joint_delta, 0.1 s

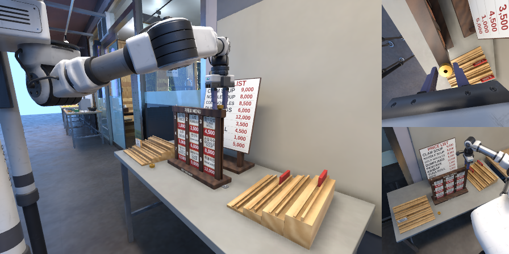R joints 60 101 -79 92 -79 100 -47, 760 -121 339, 1 0 -100, 99 -16 1, 38. Torso joints 656. Base. Camera 229 -631 391, 59 79 -18, 80 -60 -1

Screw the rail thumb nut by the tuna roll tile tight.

R501511490500509492191500 T499 B500500500
